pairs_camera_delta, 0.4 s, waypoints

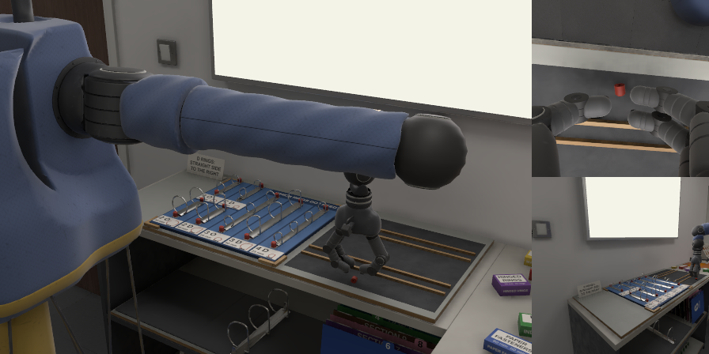R 218 227 1549, 1 93 37, -85 -18 50, 19, tips 0 -22 159, 15 20 160, -15 20 160. Base. Camera 1599, -1 -93 -36

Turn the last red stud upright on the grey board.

position x=+0 y=+18 z=+7 rotation rx=+0.0 ry=-0.9 rz=-0.3 grip=-1 thumb thumb_x=+0 thumb_y=+0 thumb_z=+0 index index_x=+0 index_y=+0 index_z=+0 middle middle_x=+0 middle_y=+0 middle_z=+0 | base forward=+0 left=+0 turn_left=+0.0
